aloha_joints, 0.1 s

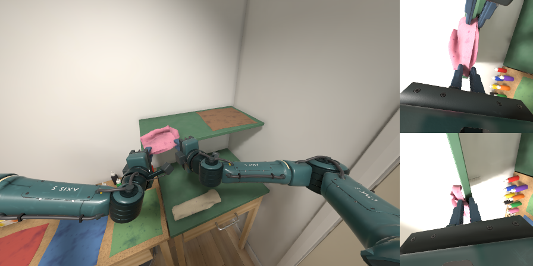R joints 67 35 -83 117 -9 -59 -6, 555 -22 1162, 92 38 -13, -13 -2 -99, 14. L joints 92 33 -113 125 -4 -87 20, 527 82 1159, 99 -8 -13, -14 -2 -99, 17. Torso joints 508. Base. Head -12 30. Camera 118 -19 1460, 85 -18 -50, -21 -98 0
[1.608, 0.576, -1.964, 2.187, -0.071, -1.517, 0.348, 0.15, 1.177, 0.620, -1.454, 2.045, -0.158, -1.022, -0.100, 0.12, 0.508, 0.000, 0.000, 0.000, -0.209, 0.525]

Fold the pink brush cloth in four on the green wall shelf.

[1.612, 0.577, -1.960, 2.189, -0.066, -1.517, 0.345, 0.09, 1.179, 0.620, -1.453, 2.046, -0.155, -1.022, -0.102, 0.08, 0.508, 0.000, 0.000, 0.000, -0.209, 0.526]
